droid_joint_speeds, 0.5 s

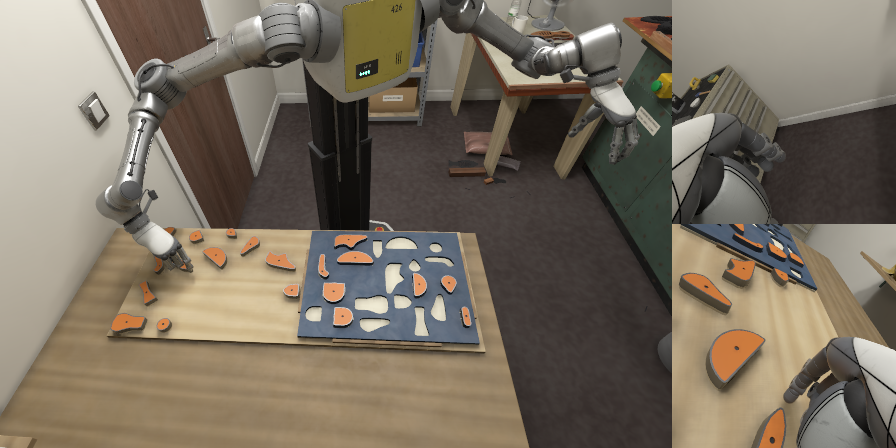R joints -51 55 30 91 109 -55 -75, 137 -700 924, 0 0 -100, 91 42 0, 48, tips 11 7 134, 16 94 135, 7 47 80, -10 43 71. L joints 23 54 -17 128 40 -91 45, 582 339 1163, 0 0 -100, -100 0 0, 104, tips 9 10 133, 25 -112 135, 6 -113 135, -11 -113 131. Torso joints 915. Base. Camera 892 -568 1737, -58 30 -75, 51 86 -6

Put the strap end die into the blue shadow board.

[0.03, -0.01, -0.03, -0.03, -0.01, 0.00, -0.02, 0.55, 0.000, 0.003, 0.000, 0.000, -0.004, 0.000, 0.000, 0.000, 0.000, 0.000, 0.000, 0.000, 0.00, 0.00, 0.00, 0.00, 0.00, 0.00, 0.00, 0.00, 0.000, 0.000, 0.000, 0.000, 0.000, 0.000, 0.000, 0.000, 0.000, 0.000, 0.000, 0.000, -0.002, 0.000, 0.000, 0.000]
